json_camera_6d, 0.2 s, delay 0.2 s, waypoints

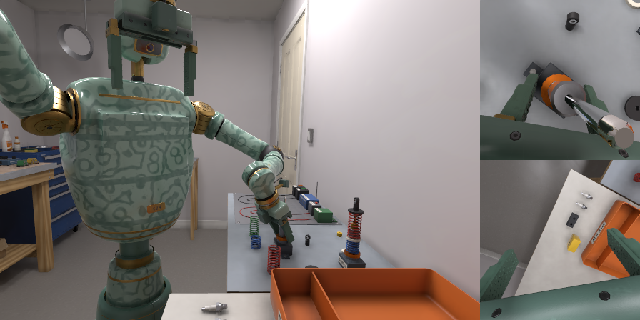R -138 -122 435, -3 99 13, 76 -7 65, 110. L 133 228 813, 39 86 33, 48 12 -87, 54. Base. Camera 1242, 3 -99 -13
{"right": {"position": [-0.138, -0.122, 0.435], "rotation": [-0.654, -0.115, 0.748, 0.756, -0.065, 0.651], "gripper": 0.110}, "left": {"position": [0.133, 0.228, 0.813], "rotation": [0.784, -0.501, 0.368, 0.482, 0.117, -0.868], "gripper": 0.054}, "base": [0.000, 0.000, 0.000]}

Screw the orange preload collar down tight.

{"right": {"position": [-0.138, -0.122, 0.435], "rotation": [-0.653, -0.115, 0.748, 0.757, -0.065, 0.650], "gripper": 0.110}, "left": {"position": [0.133, 0.226, 0.813], "rotation": [0.492, -0.548, 0.676, 0.837, 0.084, -0.541], "gripper": 0.054}, "base": [0.000, 0.000, 0.000]}
